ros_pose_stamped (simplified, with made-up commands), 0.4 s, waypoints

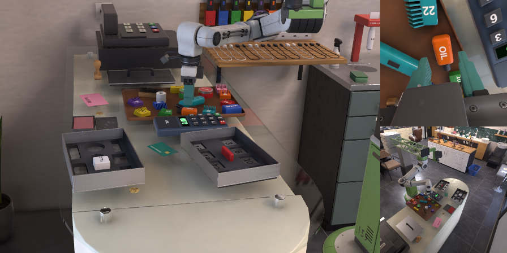R 626 -191 1062, 0 0 -100, 28 96 0, 43. Base. Camera 951 1457 1660, -18 -90 -38, -98 19 3
pose: {position: {x: 0.6261, y: -0.1908, z: 1.0615}, orientation: {x: -0.142, y: -0.990, z: 0.000, w: 0.000}}
gripper: {position: 0.0432}
base: {forward: 0.0000, left: 0.0000, turn_left: 0.000}

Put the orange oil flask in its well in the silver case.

pose: {position: {x: 0.6265, y: -0.1911, z: 1.0329}, orientation: {x: -0.144, y: -0.990, z: 0.001, w: 0.000}}
base: {forward: 0.0000, left: 0.0000, turn_left: 0.001}
